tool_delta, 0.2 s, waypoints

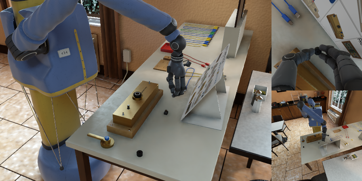R 191 743 1200, 0 100 0, 40 0 -92, 12, tips 0 -18 176, 15 17 178, -15 18 178. Base. Camera 816, -1 52 85, 100 1 0

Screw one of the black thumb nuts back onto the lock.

R493493453500499485489t500513495i500489496m500488496 B500500500
